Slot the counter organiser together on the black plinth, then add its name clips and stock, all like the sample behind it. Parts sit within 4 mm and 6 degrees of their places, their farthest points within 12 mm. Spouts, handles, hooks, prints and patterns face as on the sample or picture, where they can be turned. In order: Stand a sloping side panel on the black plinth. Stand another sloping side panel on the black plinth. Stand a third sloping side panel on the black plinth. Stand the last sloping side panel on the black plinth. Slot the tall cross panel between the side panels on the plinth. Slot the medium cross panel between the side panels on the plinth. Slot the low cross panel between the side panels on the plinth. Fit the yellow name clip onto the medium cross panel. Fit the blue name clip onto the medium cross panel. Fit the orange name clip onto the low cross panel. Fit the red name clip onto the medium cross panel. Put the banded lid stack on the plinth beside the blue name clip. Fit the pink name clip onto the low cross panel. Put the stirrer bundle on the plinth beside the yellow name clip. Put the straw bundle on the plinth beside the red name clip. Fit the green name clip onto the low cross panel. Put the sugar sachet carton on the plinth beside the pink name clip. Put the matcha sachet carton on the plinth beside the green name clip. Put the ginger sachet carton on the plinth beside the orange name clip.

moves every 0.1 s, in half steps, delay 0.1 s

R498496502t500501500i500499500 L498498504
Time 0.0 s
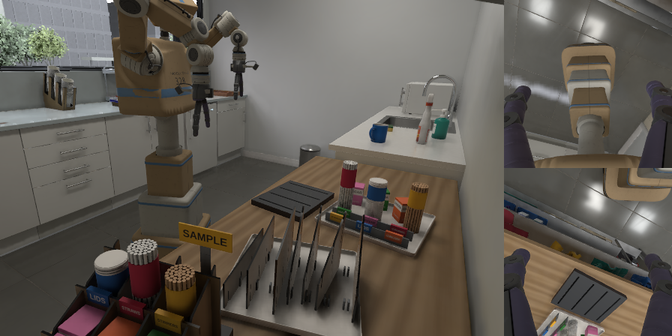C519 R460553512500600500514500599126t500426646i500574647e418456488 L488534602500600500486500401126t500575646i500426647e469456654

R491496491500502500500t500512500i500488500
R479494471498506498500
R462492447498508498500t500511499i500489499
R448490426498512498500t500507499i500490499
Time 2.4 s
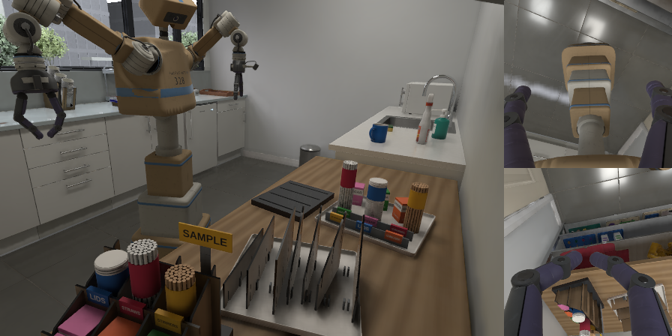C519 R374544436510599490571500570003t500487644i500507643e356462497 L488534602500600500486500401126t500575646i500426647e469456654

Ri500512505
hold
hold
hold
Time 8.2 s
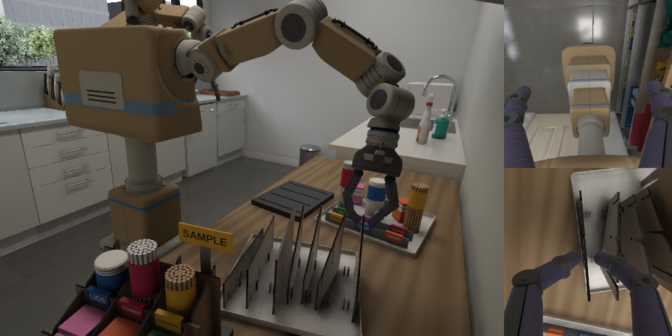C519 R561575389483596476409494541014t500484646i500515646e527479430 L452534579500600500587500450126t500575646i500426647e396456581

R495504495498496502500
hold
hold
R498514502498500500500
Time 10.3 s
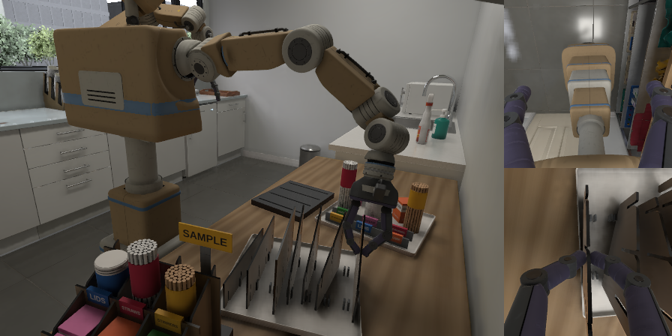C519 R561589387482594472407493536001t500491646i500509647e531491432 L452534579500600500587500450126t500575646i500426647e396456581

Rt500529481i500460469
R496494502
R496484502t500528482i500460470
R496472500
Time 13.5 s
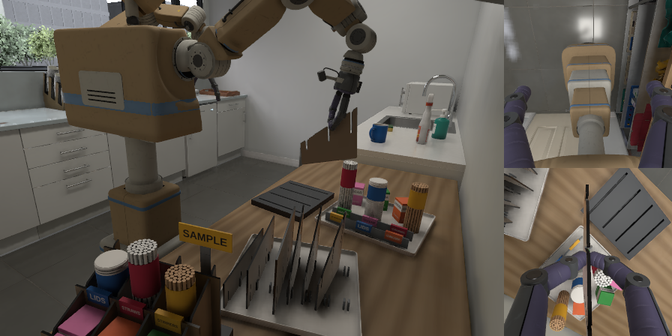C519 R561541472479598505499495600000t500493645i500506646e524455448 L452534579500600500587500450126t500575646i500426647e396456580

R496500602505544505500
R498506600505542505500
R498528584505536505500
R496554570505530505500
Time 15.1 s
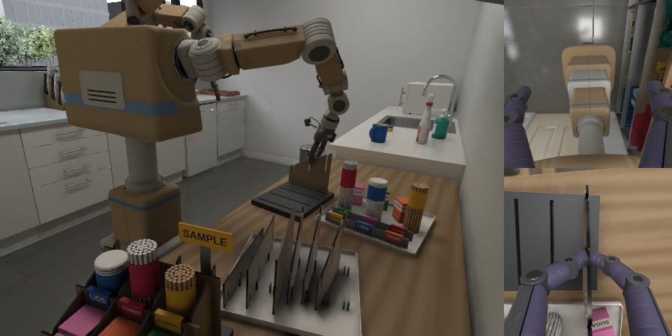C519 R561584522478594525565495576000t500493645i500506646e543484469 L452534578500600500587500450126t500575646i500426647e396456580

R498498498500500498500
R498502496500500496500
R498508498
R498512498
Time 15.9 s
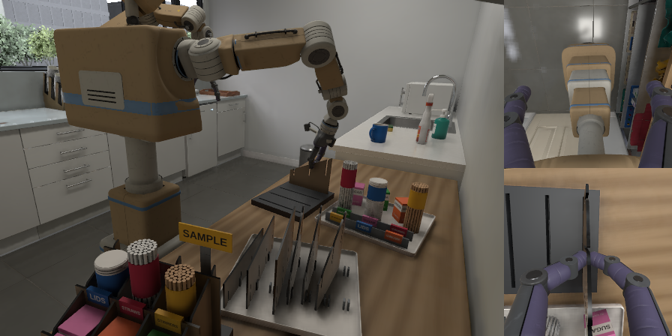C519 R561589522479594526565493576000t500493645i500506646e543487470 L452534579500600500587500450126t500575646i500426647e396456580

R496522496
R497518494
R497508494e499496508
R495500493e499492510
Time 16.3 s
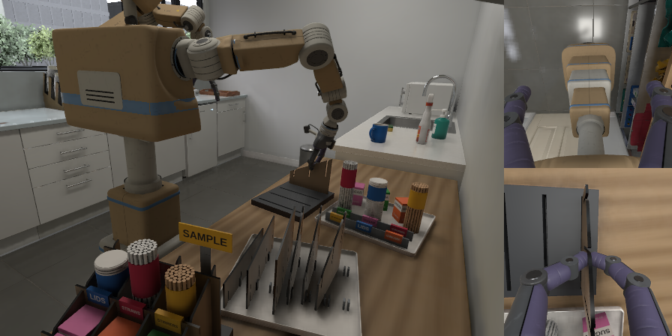C519 R561590523480594527564492576000t500494644i500507645e543488471 L451534578500600500587500450126t500575646i500426647e397456580

R495498495e500494504
hold
hold
Rt500521488i500468480
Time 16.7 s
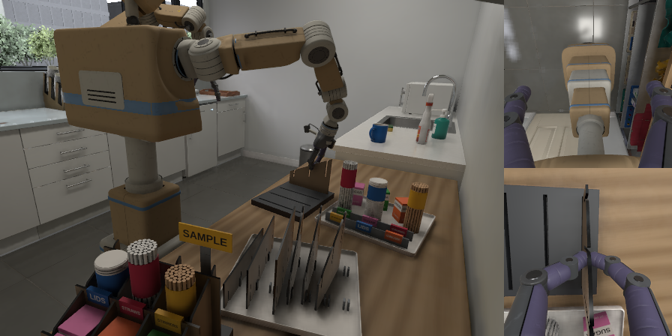C519 R561590522479594526565493576000t500494644i500507645e543486471 L452534579500600500587500450126t500575646i500426647e397456580

R496500496t500507497i500488495
Rt500499500i500501500
Rt500497500i500503500
Rt500496500i500504500
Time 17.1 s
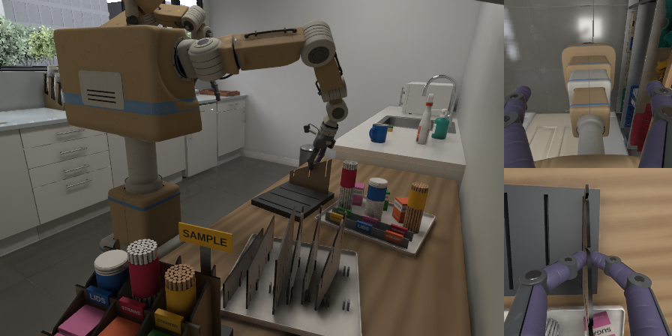C519 R561590522479594526565493576000t500492645i500509646e543486471 L452534579500600500587500450126t500575646i500426647e397456580

hold
Rt500497500
Rt500498500i500503500
Rt500497501
Ri500503500
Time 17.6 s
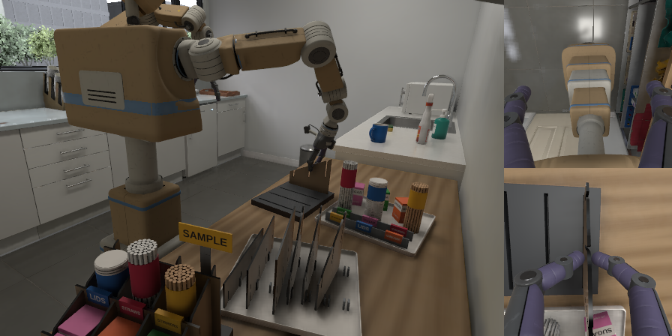C519 R561590522479594526565493576008t500487645i500512646e543486471 L452534579500600500587500450126t500575646i500426647e396456580

Rt500498501i500502501
hold
R496492500t500499500
R496480500
R496468498
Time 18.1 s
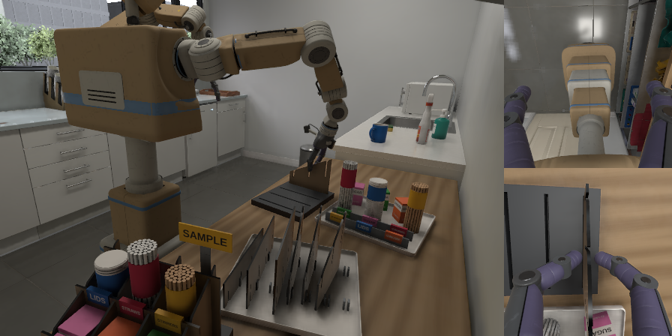C519 R561590522479594526565493576013t500485646i500515647e543486471 L452534579500600500587500450126t500575646i500426647e396456580

R496452498
R496442500
R496448500
R496462500
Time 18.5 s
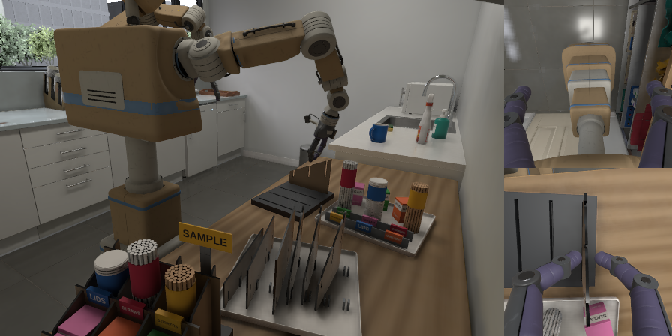C519 R561580522480594526565493576014t500485646i500515647e542481468 L452534579500600500587500450126t500575646i500426647e396456580

R498476500
hold
hold
hold
hold
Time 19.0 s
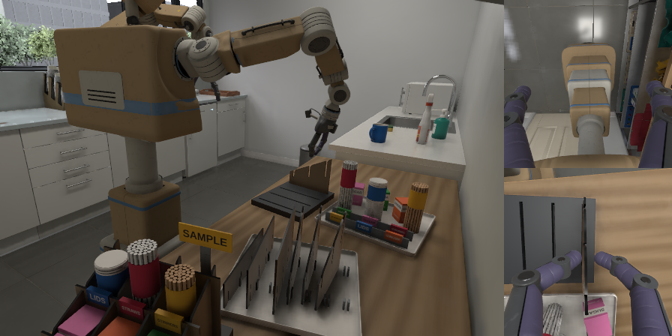C519 R561576522479594526565493576014t500485646i500515647e541479467 L452534579500600500587500450126t500575646i500426647e396456580

B496505495
B491513487
B491515486
B495509492
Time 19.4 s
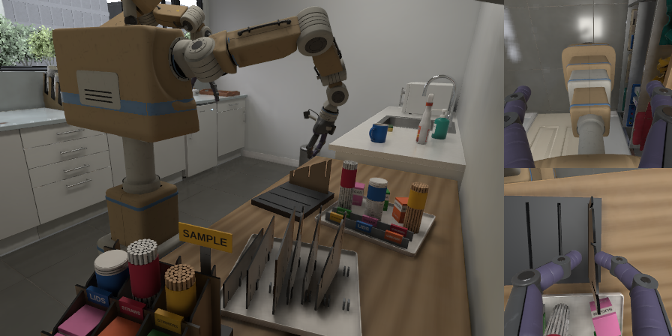C519 R558576518480594526566493574014t500485646i500515647e537479464 L450534577500600500585500448126t500575646i500426647e394456581

R498498500
hold
hold
hold
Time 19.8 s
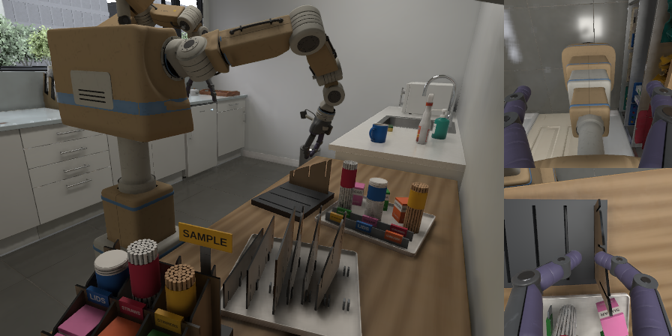C519 R556577517480594526567494574014t500485646i500515647e534479463 L449534577499600500585500447126t500575646i500426647e394456580

hold
hold
hold
hold
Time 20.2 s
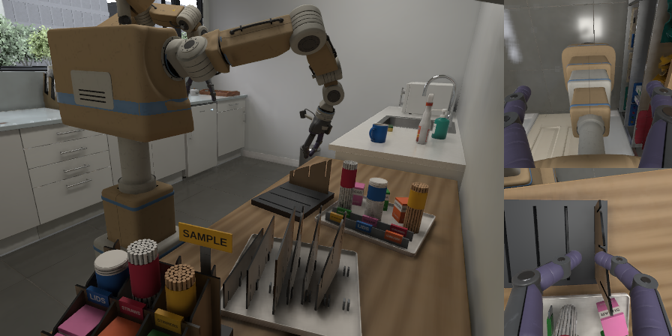C519 R555576517480594526567493574014t500485646i500515647e534479462 L448534577500600500585500447126t500575646i500426647e393456581

hold
R495494477500492498500
R492492451498480496500
R491490424497470494500
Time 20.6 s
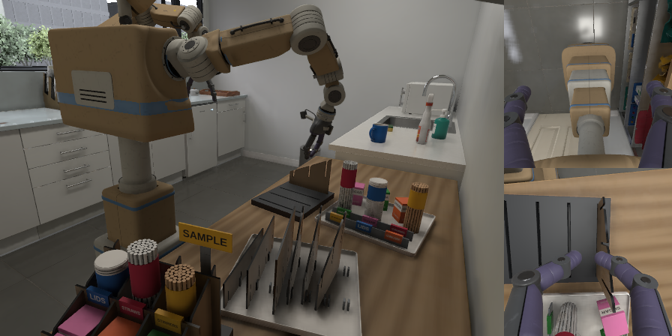C519 R556576514480595526564493577014t500485646i500515647e534479461 L449534577500600500585500447126t500575646i500426647e393456580

R493488407497464492500
R492488398495460491500
R490490396495458493500
R490488394495456495500
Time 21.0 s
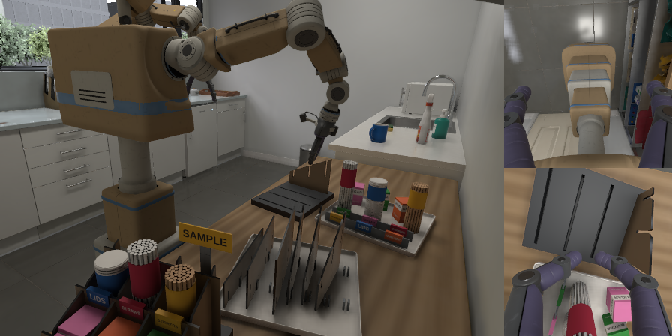C519 R554575493480596518539491592014t500485646i500515647e531477451 L449534577500600500585500447126t500575646i500426647e393456581

R490488394495456495500e480466482
R490488392495456495500
R490488394494458497500
R490488392494456497500
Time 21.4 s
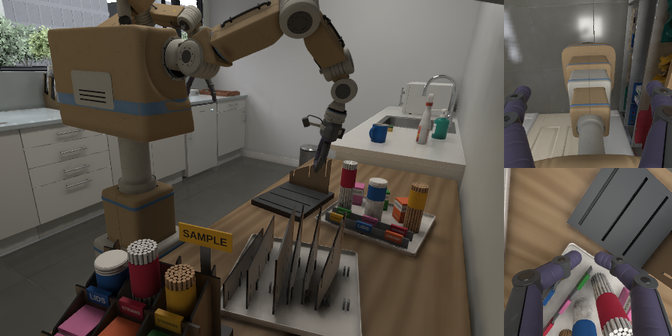C519 R553573470478597508507493600014t500485646i500515647e526470444 L449534577500600500585500447126t500575646i500426647e393456581

R490488394496456500500
R490488396496456502500
R490488394496456502500
R492488394496456502500
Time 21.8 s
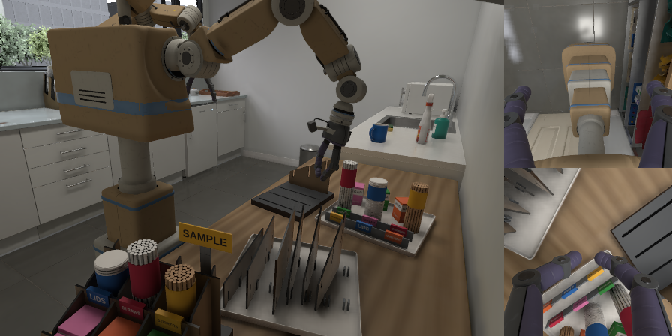C519 R551571447477597499474495597014t500485646i500515647e522465443 L449534577500600500585500447126t500575646i500426647e393456581

R492490394496456502500
R490490396496458504500
R490490398495458505500
R490494394495456505500
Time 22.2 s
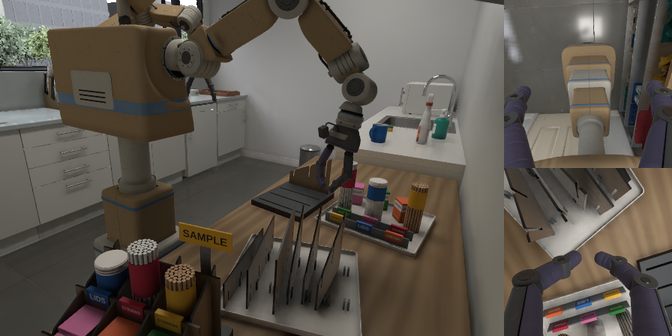C519 R550570423477597489445496584014t500485646i500515647e521463442 L449534577500600500585500447126t500575646i500426647e393456581

R490500396497456506500
R491512400497460508500
R493524409497462508500
R494530433497472506500
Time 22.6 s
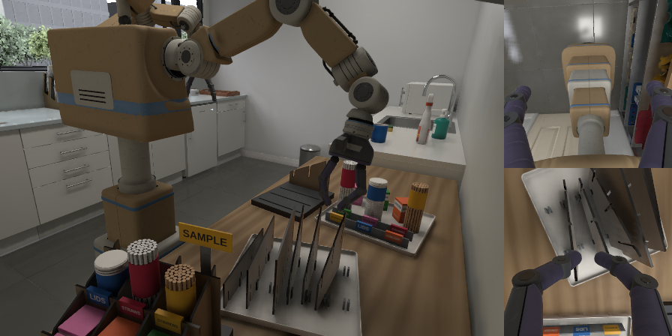C519 R549572401476595480422493562014t500485646i500515647e523467441 L448534577500600500585500447126t500575646i500426647e393456581

R493528459498482504500
R494516481
hold
hold
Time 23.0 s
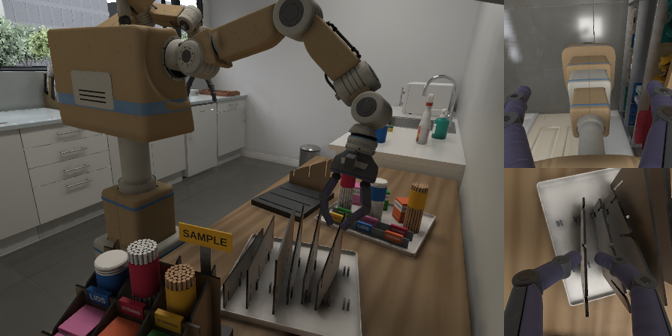C519 R548577393475594477416491553014t500485646i500515647e525474439 L449534577500600500585500447126t500575646i500426647e393456581

hold
R498516500498500498500
R496534500
R496540500498500498500
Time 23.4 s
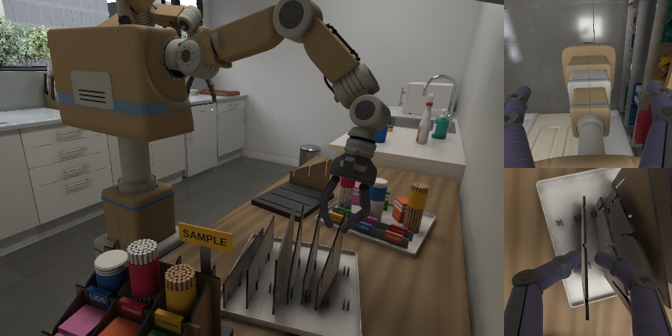C519 R548580393476594476416492553014t500485646i500515647e525475438 L448534577500600500585500447126t500575646i500426647e393456581

R496538500
R496534500
R496524500
R496512500
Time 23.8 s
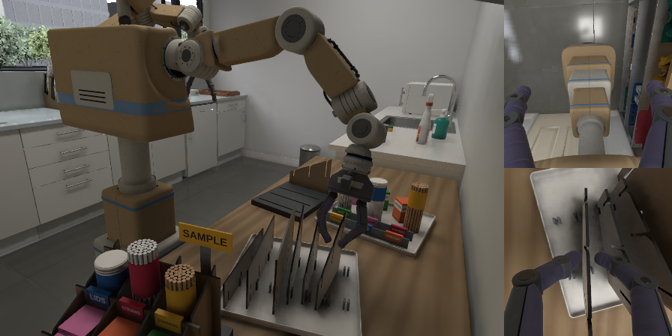C519 R548588393477594475416493553014t500485646i500515647e527482437 L449534577500600500585500447126t500575646i500426647e393456581

hold
hold
Rt500504501i500495500
hold
Rt500505500i500494500
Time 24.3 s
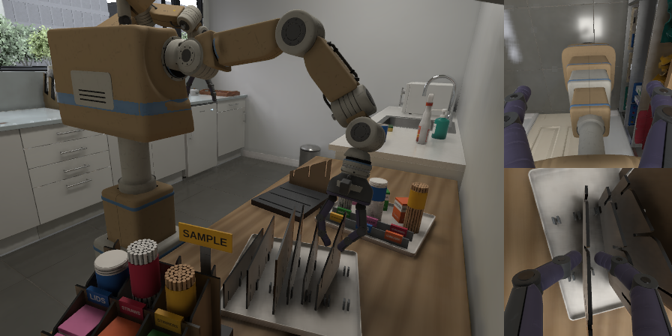C519 R548589393477594475416493553013t500485646i500514647e527484437 L449534577500600500585500447126t500575646i500426647e393456581

Rt500506500i500494500
Rt500506500i500494500
Rt500505500i500495500
Rt500511494i500482491
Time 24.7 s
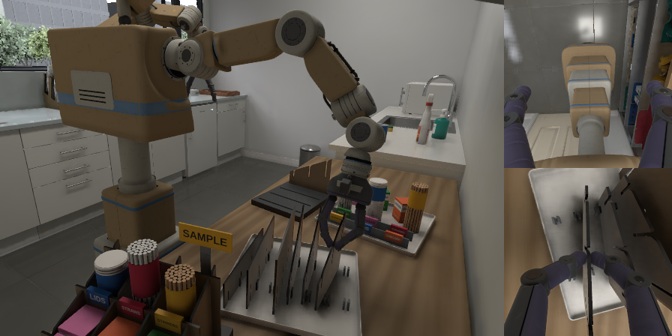C519 R548589393477594475416493553001t500491647i500509648e527484437 L449534577500600500585500447126t500575646i500426647e393456581

Rt500521487i500467478
R496496500t500529479i500457465
R498484500i500459467
R498472500t500529481i500458467
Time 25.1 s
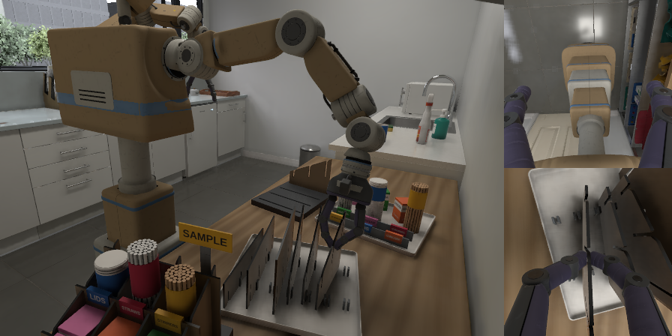C519 R548589393477594475416493553000t500494645i500507647e527484437 L449534577500600500585500447126t500575646i500426647e393456581

R496462500
R496460500t500528482
R496474500
R496488500
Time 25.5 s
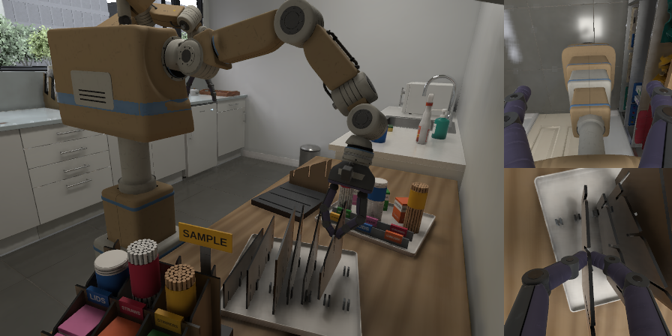C519 R548582393477594475415493553000t500494645i500507647e526478438 L448534577500600500585500447126t500575646i500426647e393456581

hold
hold
R496474502
R497448506500502498500
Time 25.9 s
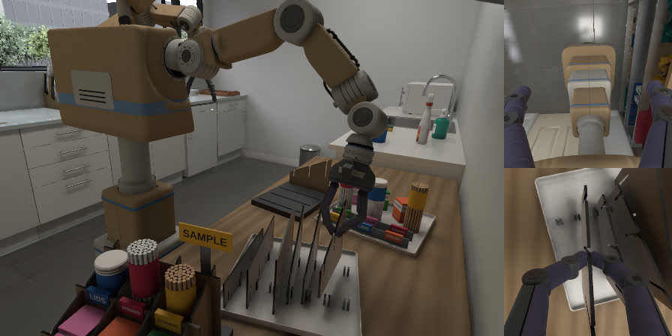C519 R548581393477594475416493553000t500494645i500507647e526477438 L449534577500600500585500447126t500575646i500426647e393456581

R496422516500508498500
R497404526500512498500
R498398536502514496500e480434532
R497402546502520496500
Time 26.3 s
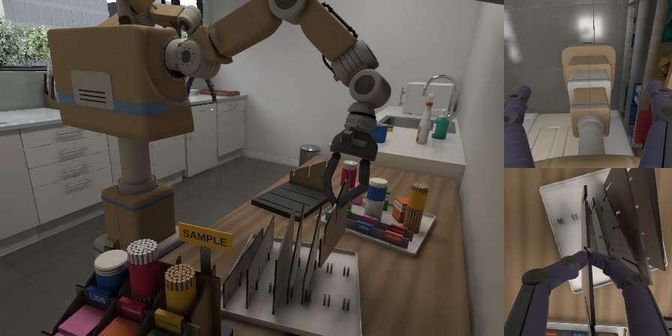C519 R548564397477595477419495558000t500494645i500507647e522465441 L448534577500600500585500447126t500575646i500426647e393456581

R497412558503526494500
R498424572505532495500
R498444586505538495500
R499466598505542495500
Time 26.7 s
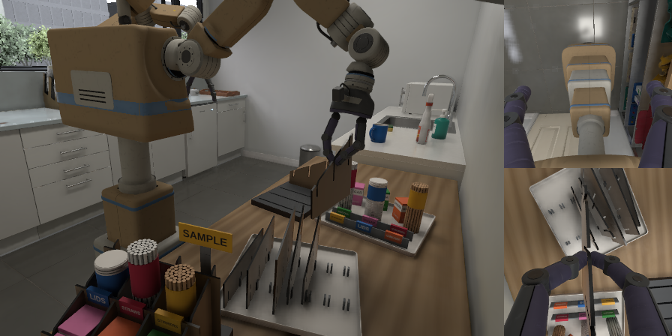C519 R549546411478596483433497574000t500494645i500507647e515451448 L448534577500600500585500447126t500575646i500426647e393456581

R498484602505546495500
R498498602507546495500
R499518598506544497500
R499534597506544497500
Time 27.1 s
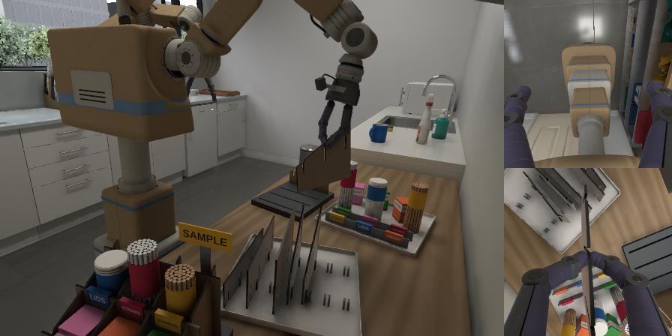C519 R549545434478597493460497592000t500494645i500507647e510446449 L449534577500600500585500447126t500575646i500426647e393456580

R499540595504544498500
R499542597504542498500
R497542594506542499500
R497540594506542501500e531540492
